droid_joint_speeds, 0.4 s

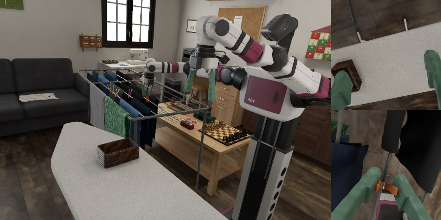R joints -1 87 60 79 -84 -114, 253 -726 988, -2 -17 -99, -99 10 0, 17. L joints 113 6 7 -156 115 -158, 527 -14 1218, 0 0 -100, 0 100 0, 100. Torso joints 772. Camera 1081 482 1413, -60 -72 -34, -78 61 8

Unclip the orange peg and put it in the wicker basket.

[0.03, 0.03, -0.04, 0.02, -0.03, -0.04, 1.00, 0.05, 0.00, -0.11, 0.00, -0.05, -0.03, 0.00, 0.000]
